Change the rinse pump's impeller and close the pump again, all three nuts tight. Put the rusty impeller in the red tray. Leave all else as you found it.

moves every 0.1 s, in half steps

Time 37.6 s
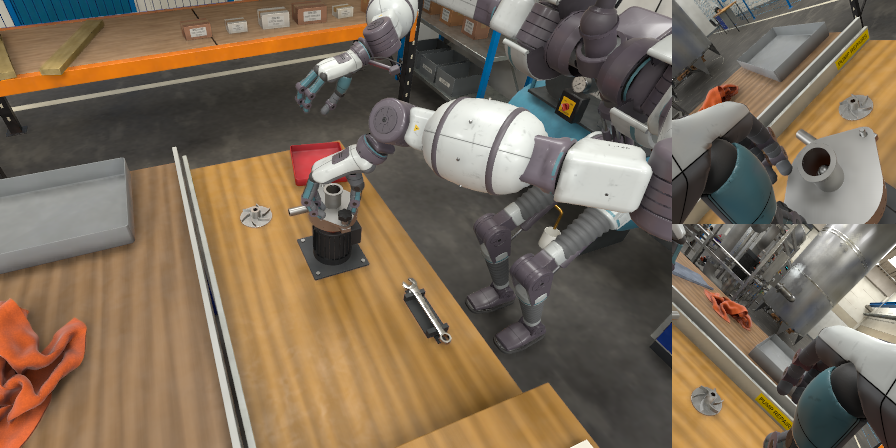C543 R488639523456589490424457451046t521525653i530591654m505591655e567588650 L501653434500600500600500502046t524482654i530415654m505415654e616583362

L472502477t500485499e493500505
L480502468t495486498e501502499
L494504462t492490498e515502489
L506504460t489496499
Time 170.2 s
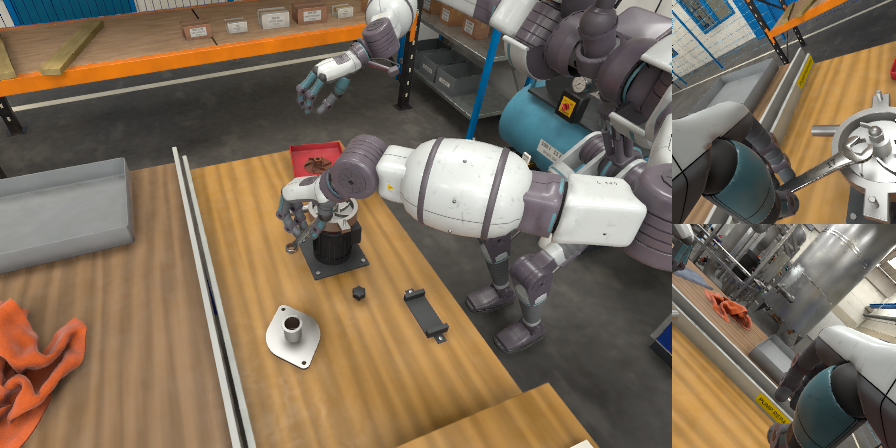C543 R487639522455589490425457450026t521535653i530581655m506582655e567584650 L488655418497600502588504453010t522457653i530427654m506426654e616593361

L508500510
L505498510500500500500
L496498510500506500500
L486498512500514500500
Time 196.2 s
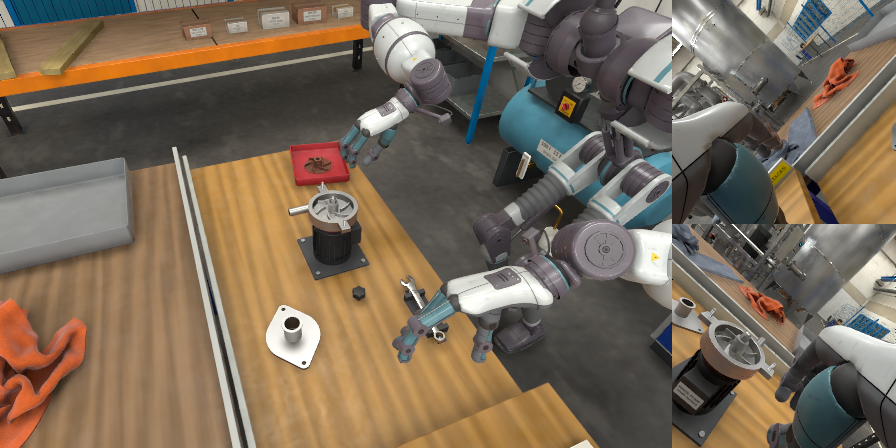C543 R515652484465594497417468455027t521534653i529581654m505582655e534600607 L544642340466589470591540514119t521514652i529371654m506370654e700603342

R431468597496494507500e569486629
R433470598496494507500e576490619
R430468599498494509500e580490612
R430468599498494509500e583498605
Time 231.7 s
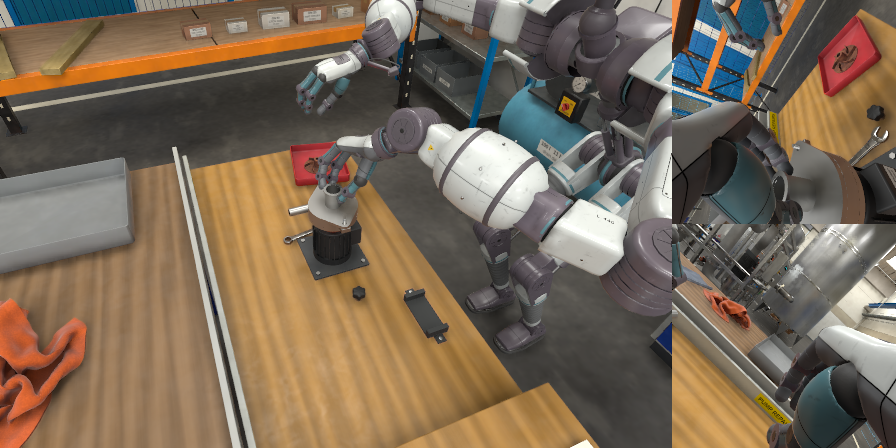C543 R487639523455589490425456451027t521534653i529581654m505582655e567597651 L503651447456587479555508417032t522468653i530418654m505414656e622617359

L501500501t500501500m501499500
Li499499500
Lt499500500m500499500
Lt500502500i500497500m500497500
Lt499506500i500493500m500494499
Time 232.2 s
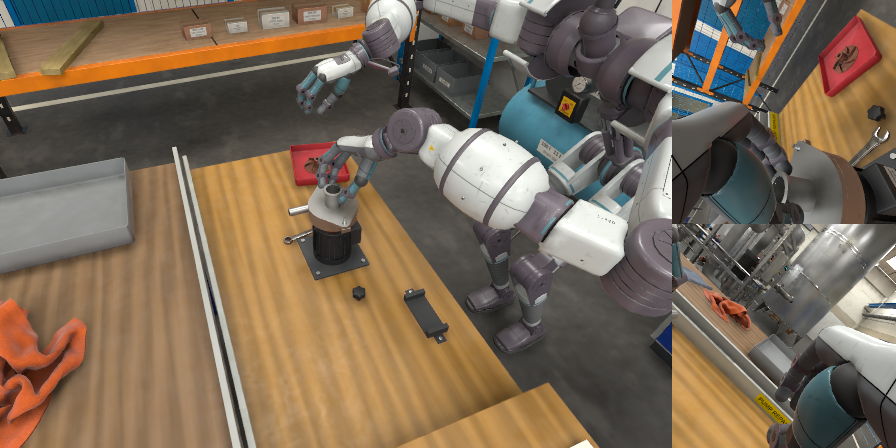C543 R487639523455589490425456451027t521534653i529581654m505582655e567597651 L503651447456587479555508417038t523471653i530415655m506410656e622617359

Lt499510500i500489500m500492499
Lt499510500i500489500m500492499
Li500493500m500496499
Lt500503500
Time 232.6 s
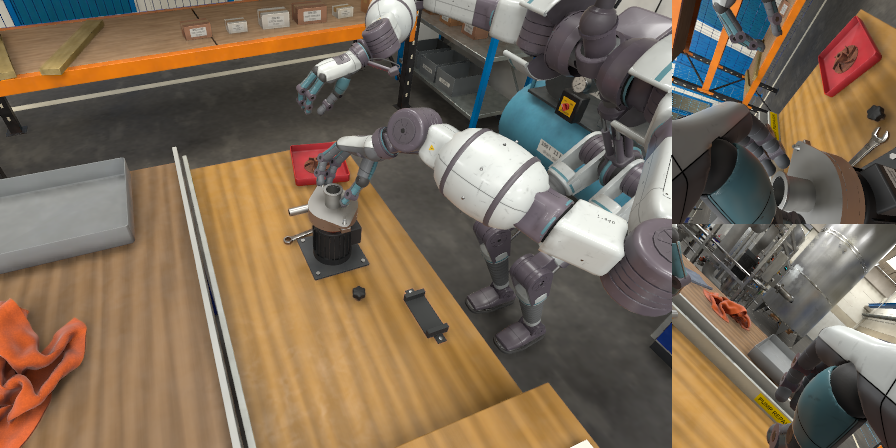C543 R487639523455589490425456451027t521534653i529581654m505582655e567597651 L503651447456587479555508417058t521481653i530403655m506402655e622617359

hold
hold
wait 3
R508518483503494494500t500496500i500504500m500504499 L500474500
R517538467506486487500t500493500i500508500m500507499 L503448497500498500500e498470496
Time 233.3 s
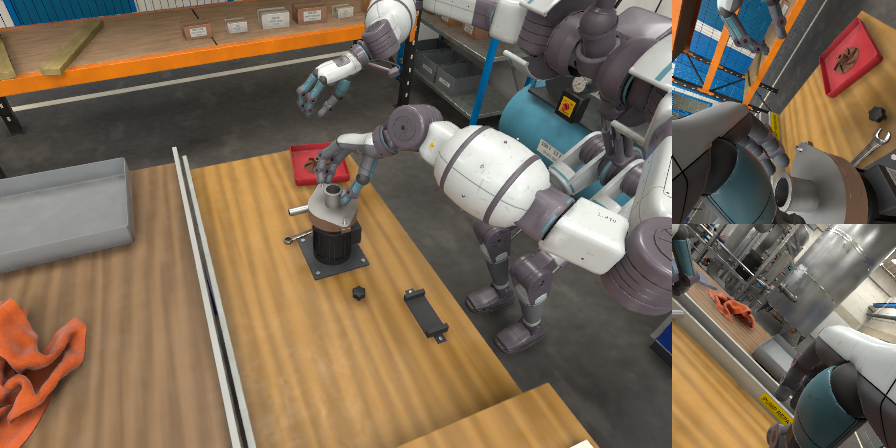C543 R489642520458590490425459448031t521532653i529583654m505584654e567598650 L503648447456587479555508417060t522482653i530402655m506402654e621616359

R526560448509480481500t500491500i500509500m500509500 L510438482504492501500e515468486
R531570439512478478500 L523450459509482502500e538482475
R533578430513474477500 L542472430513468506500e573502461
R534578429513474474500 L557492406519458509500e601518454
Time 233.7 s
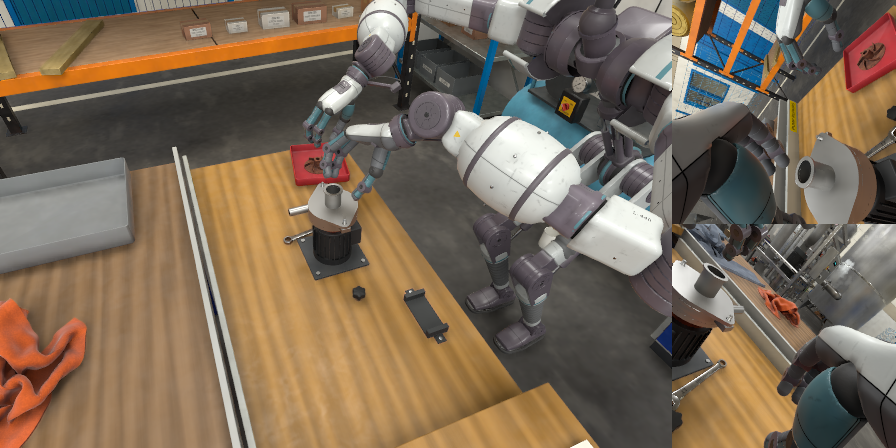C543 R495657507474596492430475433046t521525653i529591654m505591654e558598642 L510639437457587478568516428060t522482653i530402655m506402654e629612354

R534578429513474474500 L565500395523454510500e621522453
R534578429511474475500 L565504392523452510500e624522458
R535576432511474475500 L565502395520452510500e619514467
R531574439510478477500 L564504396522452509500e616508473
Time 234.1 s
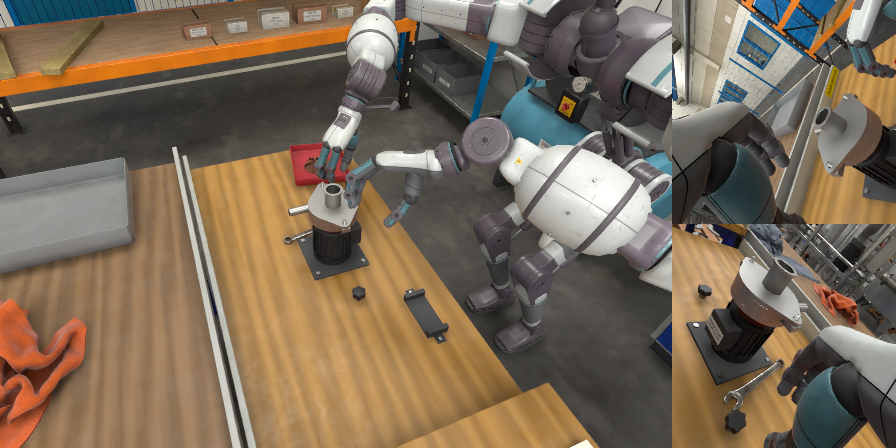C543 R503674493493600497441494419046t521525653i529591654m505591654e546599628 L524639414458588478586531459060t522482653i530402655m506402654e654617345

R522564455506484484500 L564500396522450509500e611500479
R513556474504490490500 L565504395522450509500e608496484
R505546491 L564500396520452510500e603490490
R501540499 L561500402519454509500e595486494
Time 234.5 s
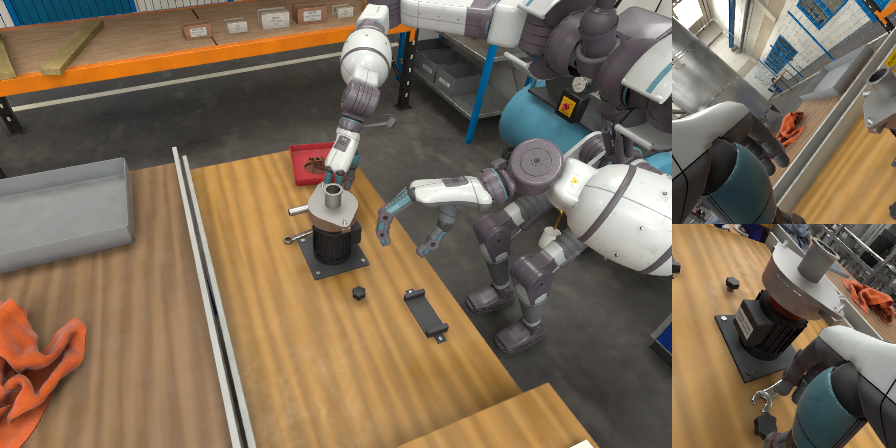C543 R506685488500600500446500416046t521525653i529591654m505591654e541602619 L537640392459589478591541497060t522482653i530402655m506402654e678616342

R500524500 L548502422516464506500e572486498
R500508500 L534502444510474504500e550488499
L515502471504486501500
hold
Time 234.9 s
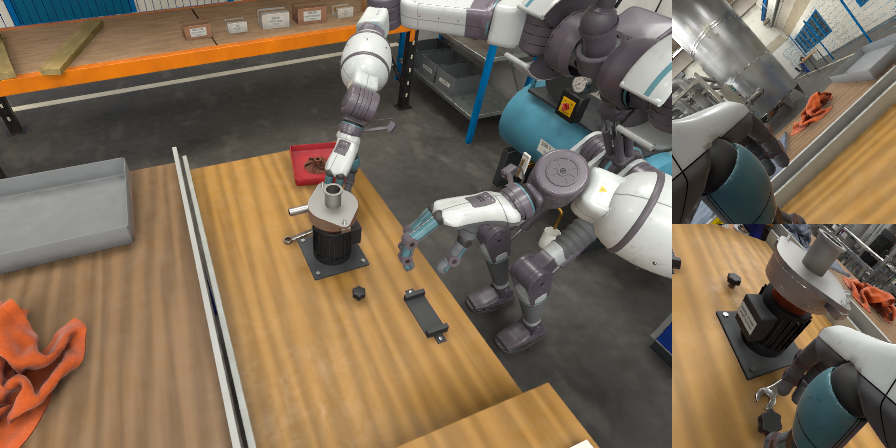C543 R506687488500600500446499416046t521525653i529591654m505591654e540603619 L543640382460589478589544515060t522482653i530402655m506402654e689613341

hold
L500500500
R500504500t500502500i500499500m500498500
R501518499500504500500t500503500m500499500
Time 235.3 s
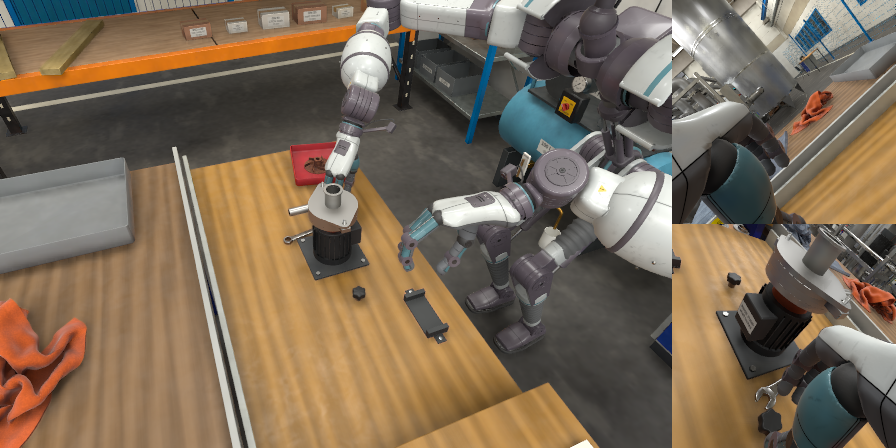C543 R506688488500600500446499416044t521526653i529591654m505590654e540603619 L543640382460589477589543515060t522482653i530402655m506402654e689613342

R504534498500508500500t501510499i500495499m500497499
R503542500t500500501i501500500m501500500
R500536500t500504500i500497500m500497500e497512492
R500522500t499498501i500501501m500500501
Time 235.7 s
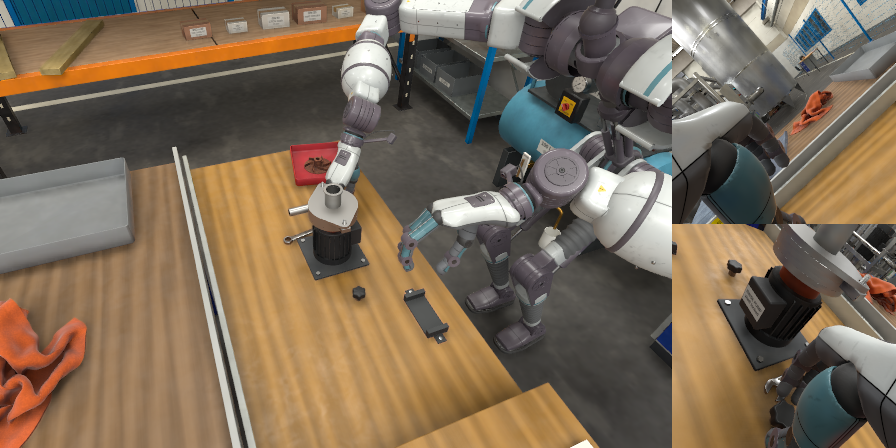C543 R506695488500600500443500418038t522530653i530588654m506588654e540607618 L543640382460589477589543515060t522482653i530402655m506402654e689613341

R500508500t500503500i500497500m500496500
Rt500504500i500496500m500495500
Rt500505500i500495500m500495500
Rt500504500i500496500m500495500
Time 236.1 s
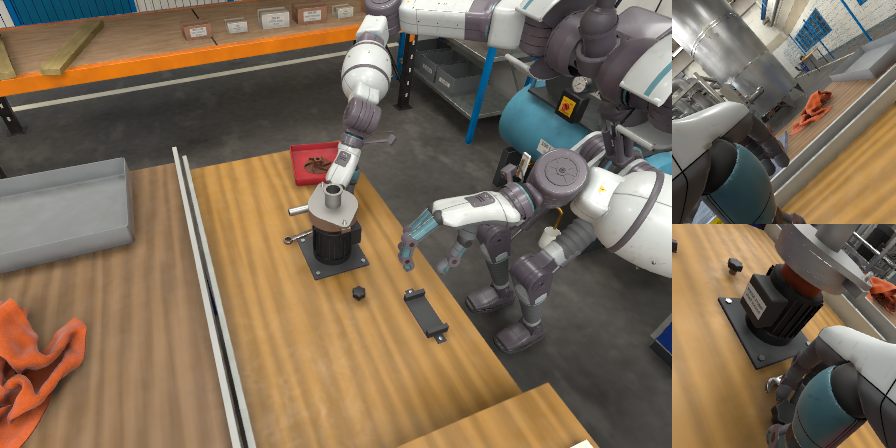C543 R506696488500600500443500418030t522533653i530584654m506584654e540607617 L543640382460589477589543515060t522482653i530402655m506402654e689613341

Rt500504500i500495500m500495500
Rt500504500i500495500m500495500
Rt500504500i500495500m500495500
Rt500501500i500499500m500499500
Rt500509498i500495499m500498499
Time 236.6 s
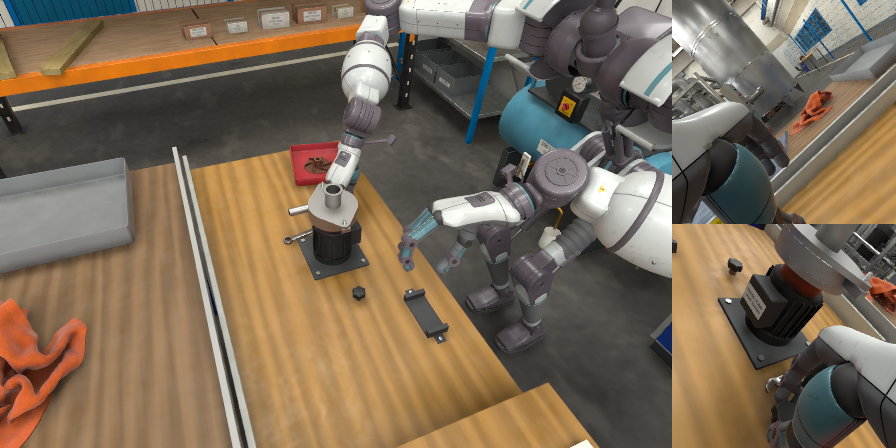C543 R506696488500600500443500418023t522535654i530580655m506579655e540607617 L543640382460589477589543515060t522482653i530402655m506402654e689613341

Rt501517495i500490497m500496498
Rt502522493i500487496m500493497
R500496500
R500476500i499485496m501492497
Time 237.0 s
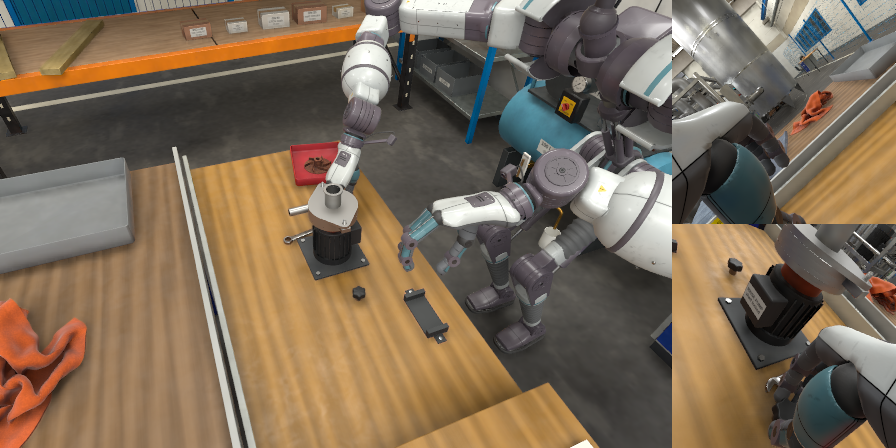C543 R506696488500600500443500418020t522538653i530579655m505579655e540607617 L543640382460589477589543515060t522482653i530402655m506402654e689613341

R499450499t502520494i499485495
R498424496500498500500
R497408492500494500500e500454503
R494396489500492500500e500446503
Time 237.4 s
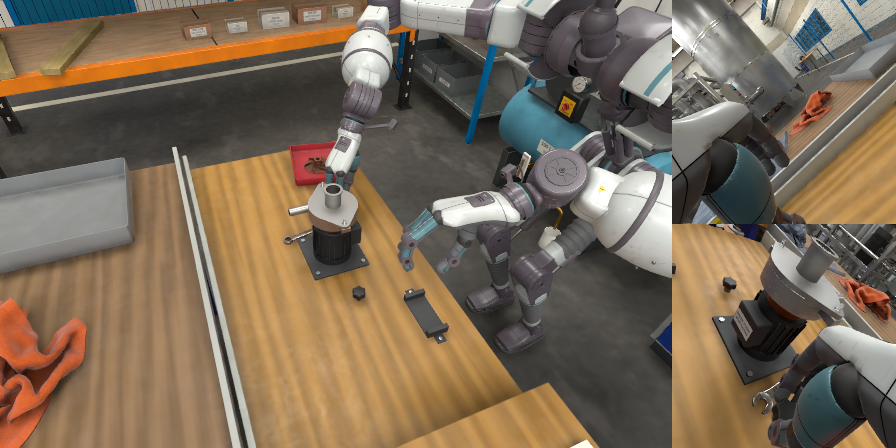C543 R506682487499600499445499417020t522538653i530579655m506578654e540601619 L543640382460589477589543515060t522482653i530402655m506402654e689613341

R492388485500492500500e498446496
R486388474501492499500e492448482
R478394459501490499500e484452467
R467408438500490500500e474460445
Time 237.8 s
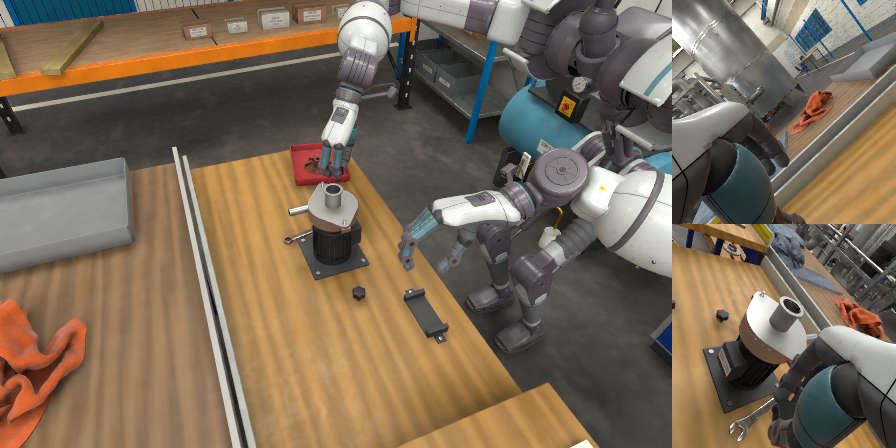C543 R503658482499600499450499413020t522538653i530579655m506578654e539590616 L543640382460589477589543515060t522482653i530402655m506402654e689613341

R462426423500490500500e468464425
R459442417501492501500
R464464430501492501500
R478498456
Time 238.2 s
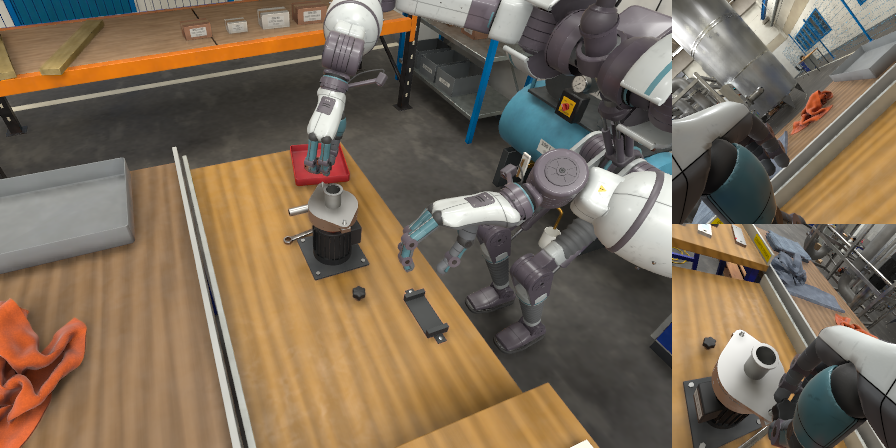C543 R496646466499600500456500410020t522538653i530579655m506578654e532584600 L543640382461589477589543515060t522482653i530402655m506402654e689613342

R489524482
R497528497
hold
R501500501
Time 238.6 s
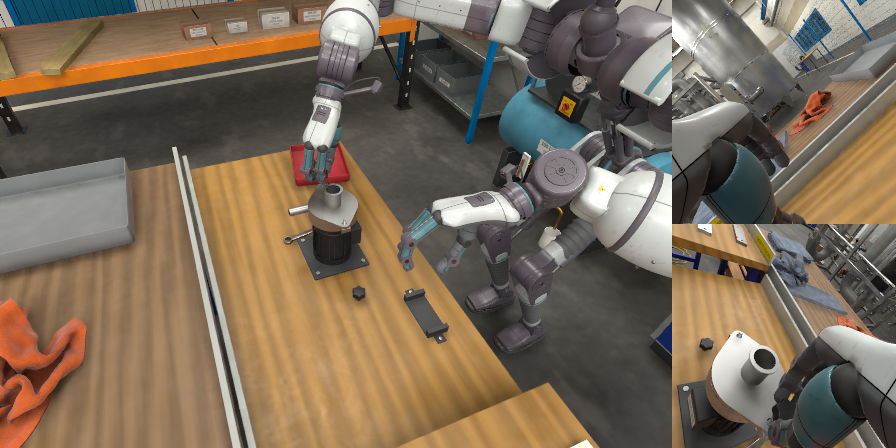C543 R494649464499600500457500410020t522538653i530579655m506578654e531587597 L543640382460589477589543515060t522482653i530402655m506402654e689613342

hold
hold
R503504503496500504500
R504508504492500509500
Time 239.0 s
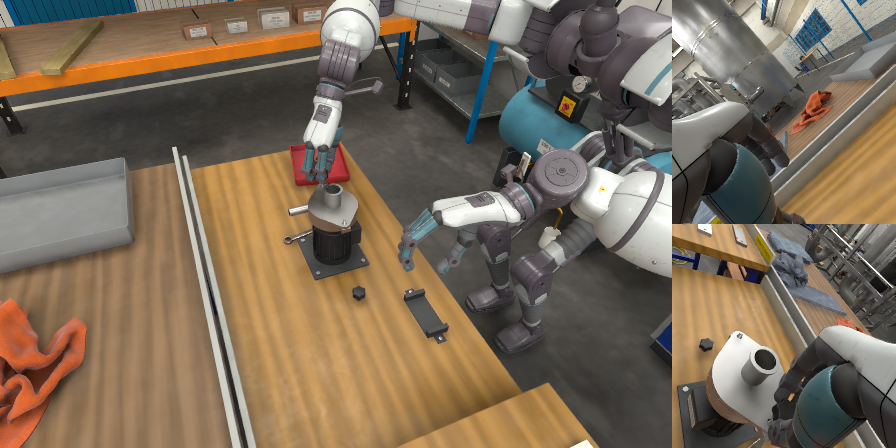C543 R494650463498600499457498410020t522538653i530579655m506578654e532587598 L543640382460589477589543515060t522482653i530402655m506402654e689613342

R504512504
R504510501
hold
hold
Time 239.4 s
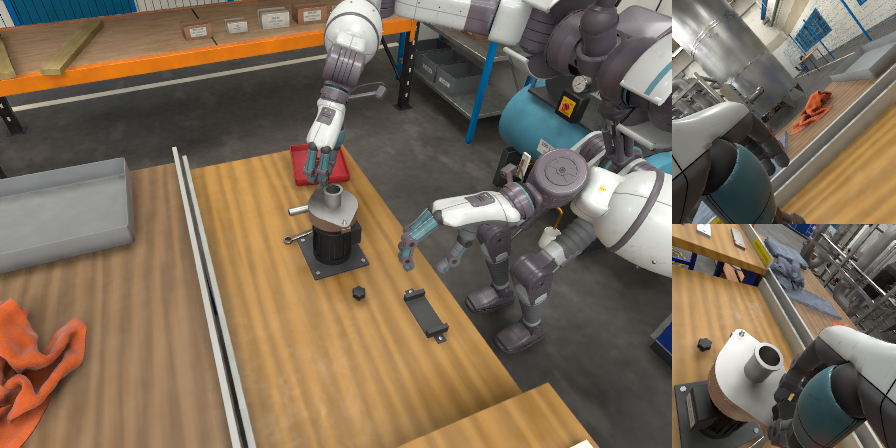C543 R495652464495600496457495410020t522538653i530579655m506578654e532589600 L543640382460589477589543515060t522482653i530402655m506402654e689613342

R500500500
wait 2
R500504500
R500506500500504500500
R500506500500528500500
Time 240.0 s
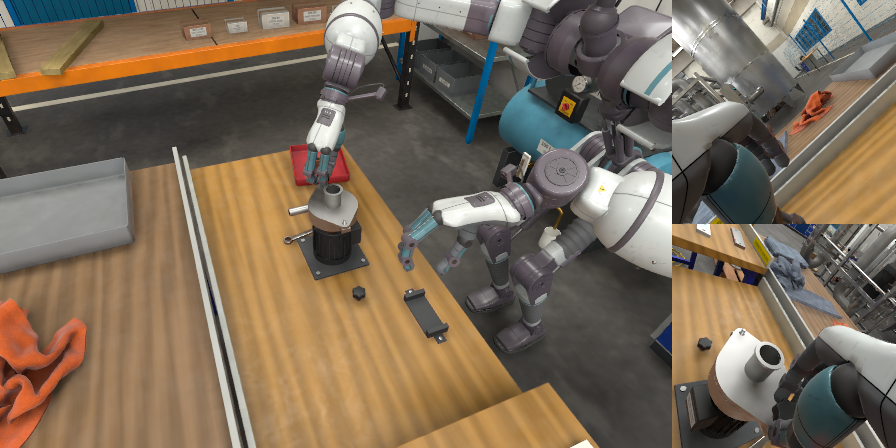C543 R495652464495600497456495410020t521538653i530579655m506579655e532589600 L543640382460589477589543515060t522482653i530402655m506402654e689613342

R500502497500554500500
R501500496500572503500
R501500496500582503500 L500500500
R500500497500588503500e481492434
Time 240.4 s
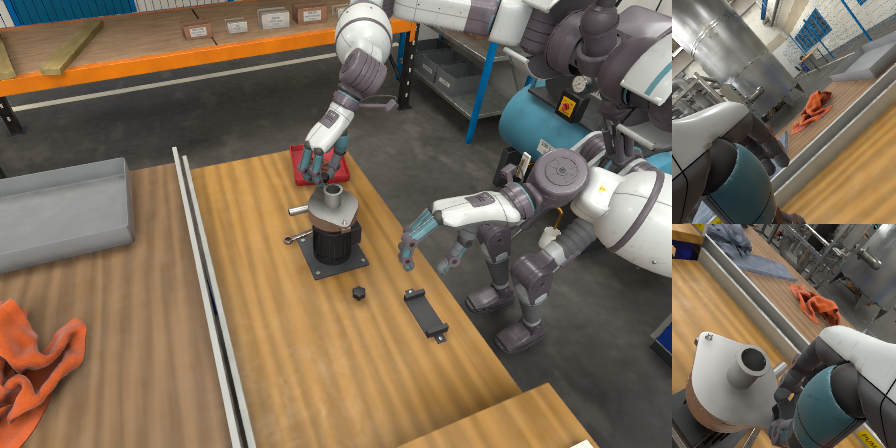C543 R495653463495600499420495440020t521539653i530579655m506579655e530589594 L543640382460589477589543515060t522482653i530402655m506402654e689613342

R498500496500592503500
R498500496502594504500e478494399
R497500497502596504500e481492389
R497500497503598503500t504520494m500491497
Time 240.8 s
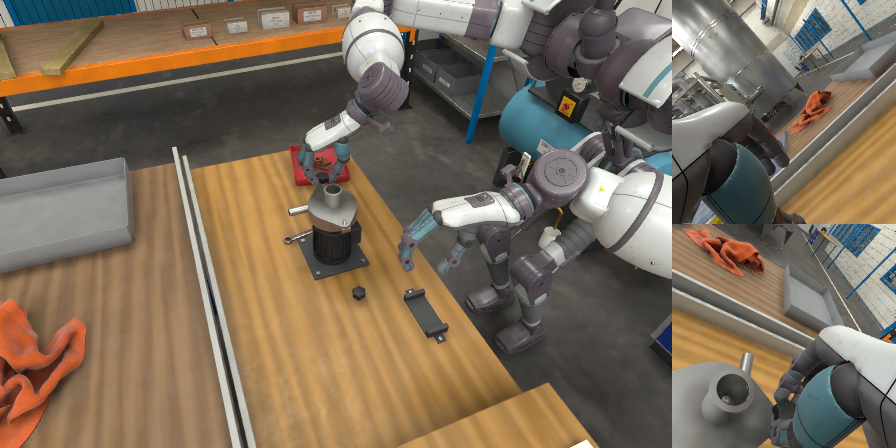C543 R494653463495600502400495503020t521538653i530579655m506579655e526588576 L543640382461589477589543515060t522482653i530402655m506402654e689614341

R497502497503598503500e492488383
R496502499503596503500e501456382
R496502499504596501500e509430382
R497500500504588501500e517428394 Le501500499
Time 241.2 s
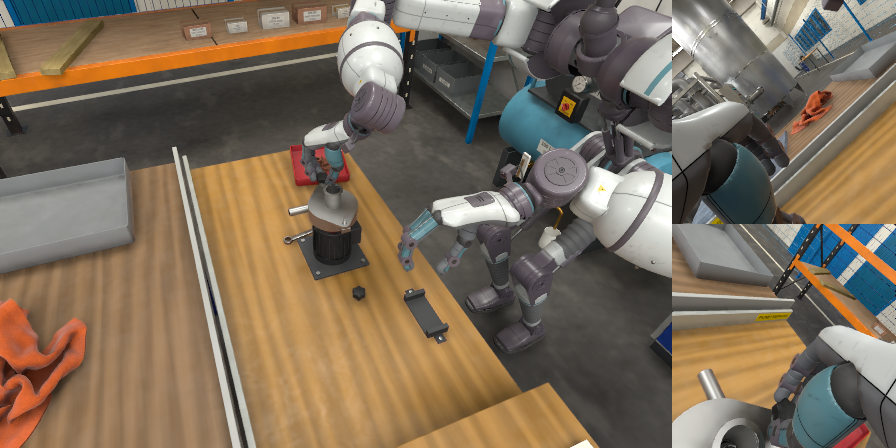C543 R494653463499600505425496566020t522538653i530579655m505578655e526581553 L543640382461589477589543515060t522482653i530402655m506402654e689613342

R497496500504556501500e516444434
R499494501e511464467
R499494501501504501500e506478487
Re503492494
